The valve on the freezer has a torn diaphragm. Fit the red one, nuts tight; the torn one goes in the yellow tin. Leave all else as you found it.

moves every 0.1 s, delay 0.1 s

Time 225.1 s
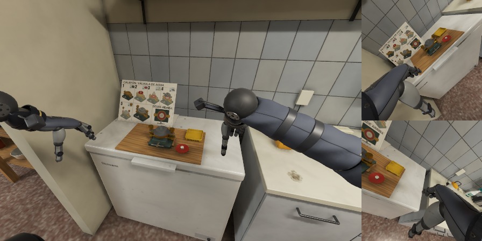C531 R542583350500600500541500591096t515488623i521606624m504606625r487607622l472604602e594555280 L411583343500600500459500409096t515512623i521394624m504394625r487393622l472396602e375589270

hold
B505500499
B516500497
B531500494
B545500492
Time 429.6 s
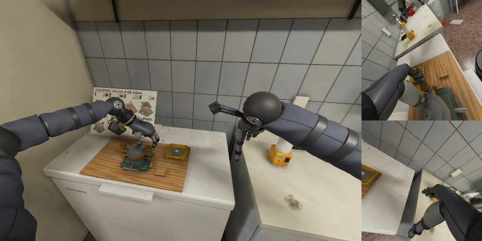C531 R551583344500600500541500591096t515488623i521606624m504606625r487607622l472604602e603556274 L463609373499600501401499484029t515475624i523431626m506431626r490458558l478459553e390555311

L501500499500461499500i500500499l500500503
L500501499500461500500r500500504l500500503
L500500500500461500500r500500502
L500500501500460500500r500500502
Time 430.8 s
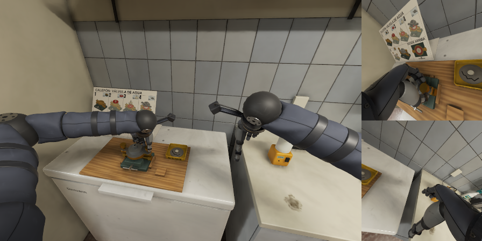C531 R551583344500600500541500591096t515488623i521606624m504606625r487607622l472604602e603556274 L463609373501600501558500418029t515475624i523431625m506431626r490459566l479460559e402550321

L500501499498443500500e546483521
L500500500499443500500e544475515
L500499500499449500500e536483511
L500499500500459500500e526490507
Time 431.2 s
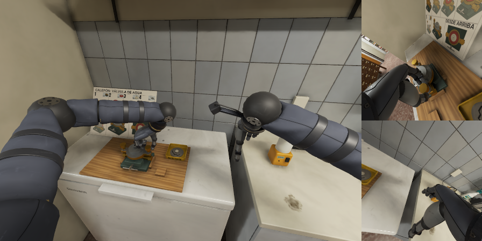C531 R551583344500600500541500591096t515488623i521606624m504606625r487607622l472604602e603556274 L463609373501600501599499489029t515475625i523431625m506431626r490459566l479460559e421543330

L500500500500474500500
L500500500500489500500
L499500499499497500500
hold
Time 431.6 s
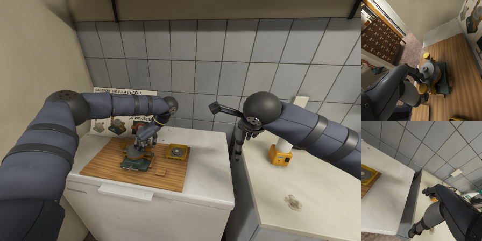C531 R551583344500600500541500591096t515488623i521606624m504606625r487607622l472604602e603556274 L463609373500600501595500530029t515475625i523431625m506431626r490459566l479460559e428541332

hold
L501502500t500494500i500504500m500506500
L501503499
Li500504500m500506499
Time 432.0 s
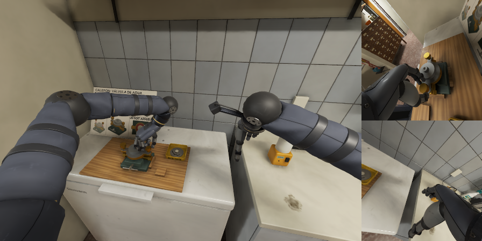C531 R551583344500600500541500591096t515488623i521606624m504606625r487607622l472604602e603556274 L463609373500600500595500531027t515474625i523432625m506432626r490459566l479460559e428542332

L500501500t500501499i500504500m500501499
Li500504500
L500500500500502500500i500505500
L500500500500510500500t501492499i500501499m500503499e497495498
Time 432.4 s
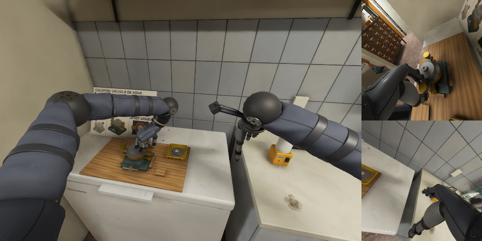C531 R551583344500600500541500591096t515488623i521606624m504606625r487607622l472604602e603556274 L463610373500600500595500530023t515474624i524436625m506435625r490459566l479460559e429542332

L500500500500520500500t501486498i499502499m500505499r500500497l500500498
L500500499500533500500i499502499
L500500500500544500500t500488497i499505499m500506498r500500497l501500497e478492490
L499500500500551500500t500487496i499507498m500507497r500500497
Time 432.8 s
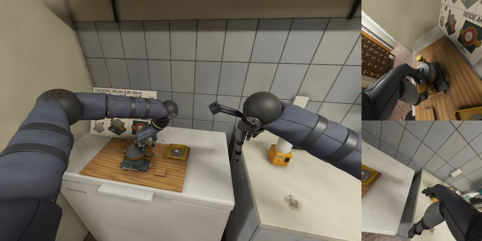C531 R551583344500600500541500591096t515488623i521606624m504606625r487607622l472604602e603556274 L463610373500600500600500493020t516471624i523436625m506436625r490459563l478460557e425540331

L499500500500555500500t500485496m500508497l501499498
L499500500500556500500t500483495i499508498m500508497r500500497l500500498
L499500500500556500500l500500498
L500500500500556499500i499507498r500499497l500500498e451523471
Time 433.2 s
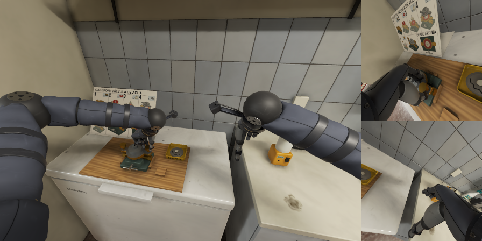C531 R551583344500600500541500591096t515488623i521606624m504606625r487607622l472604602e603556274 L463610373500600499563500423019t516471624i523437625m506437625r490459560l479460555e410539324

L499500500500556499500l500499498
L499500500501553499500
L499500500501550500500t499483495r500499498l500499498
L499500500500546500500
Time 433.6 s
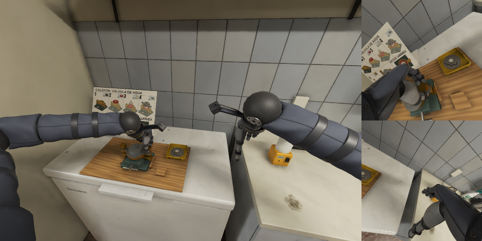C531 R551583344500600500541500591096t515488623i521606624m504606625r487607622l472604602e603556274 L463610372500600500488500401019t516471624i523436625m506437625r490459558l478459552e391548311

L499500500500541499500
L499500501500538499500t499484495r500499499
L499500501500537499500
L499500501499537499500
